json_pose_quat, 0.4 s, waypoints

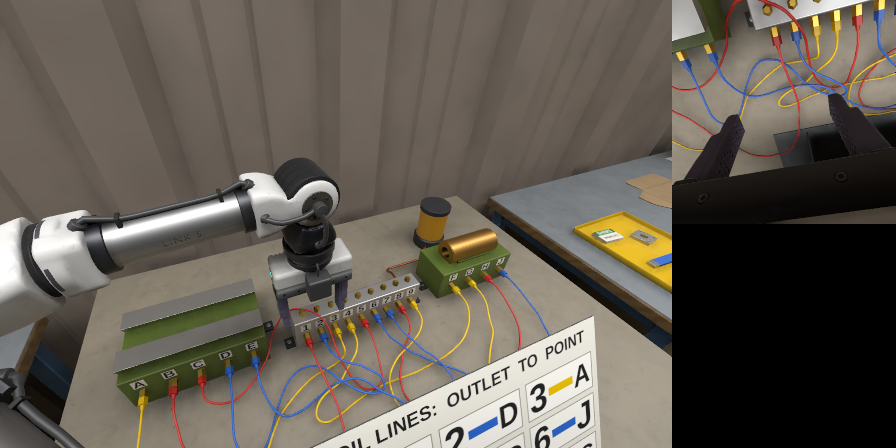R 551 -114 217, 0 0 -100, 0 -100 0, 80. Base. Camera 250 -32 629, 74 -30 -61, -37 -93 0
{"arm": {"position": [0.551, -0.114, 0.217], "rotation": [0.000, -1.000, 0.001, -0.001], "gripper": 0.080}, "base": [0.000, 0.000, 0.000]}

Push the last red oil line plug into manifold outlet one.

{"done": true}
